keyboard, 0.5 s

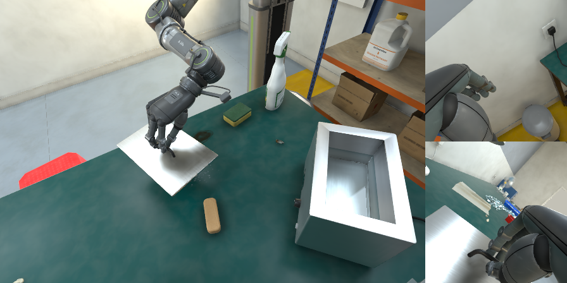R -180 481 427, -35 91 -21, -64 -40 -66, 2, tips 18 45 147, 29 64 150, 7 66 149, -12 52 66, -26 50 61. L 654 213 589, 0 100 0, -48 0 88, 114, tips 18 13 147, 25 -124 148, 5 -124 149, -15 -125 145, -33 -123 122. Camera 629, -7 75 66, 100 9 0

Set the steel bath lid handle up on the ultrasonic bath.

R> d67 r39 s20 q20 x2
